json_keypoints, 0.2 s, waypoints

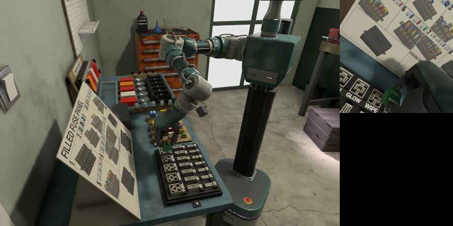R 657 -126 93, 1 -1 -100, 75 -66 1, 11, tips 15 28 124, 15 64 125, 6 45 63, -10 43 56, -22 42 51. Camera 1115 226 556, -70 -51 -51, -59 81 0
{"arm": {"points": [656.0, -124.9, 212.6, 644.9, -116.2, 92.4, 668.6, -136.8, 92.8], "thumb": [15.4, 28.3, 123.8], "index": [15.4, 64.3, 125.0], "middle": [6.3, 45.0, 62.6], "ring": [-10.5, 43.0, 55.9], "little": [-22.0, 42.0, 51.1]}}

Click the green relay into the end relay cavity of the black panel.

{"arm": {"points": [716.4, -53.1, 213.1, 710.4, -48.1, 92.9, 725.7, -61.1, 93.3], "thumb": [17.2, 48.5, 117.1], "index": [18.6, 44.1, 118.0], "middle": [6.3, 45.1, 62.5], "ring": [-10.2, 42.5, 56.0], "little": [-21.1, 40.7, 52.5]}}
